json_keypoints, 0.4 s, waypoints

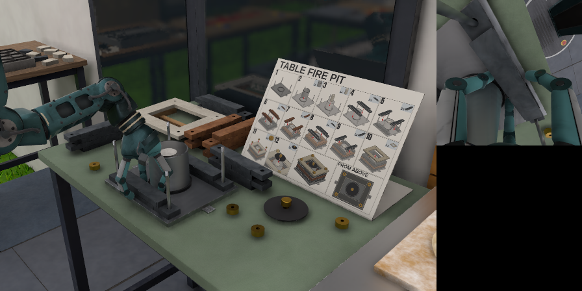R 363 -58 33, 0 -1 -100, -41 91 -1, 63, tips 0 -39 152, 36 21 152, -34 20 152. Base. Camera -228 -825 603, 67 60 -44, 66 -75 -2
{"arm": {"points": [362.5, -56.4, 152.6, 379.7, -95.8, 33.2, 345.4, -20.3, 32.1], "thumb": [0.0, -38.7, 152.0], "index": [35.8, 20.6, 152.5], "middle": [-34.1, 19.7, 152.0]}, "base": [0.0, 0.0, 0.000]}

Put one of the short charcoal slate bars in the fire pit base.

{"arm": {"points": [364.8, -47.0, 267.3, 384.8, -84.9, 147.9, 346.2, -12.1, 146.8], "thumb": [0.0, -39.6, 152.1], "index": [34.1, 19.8, 152.0], "middle": [-34.5, 20.0, 152.3]}}
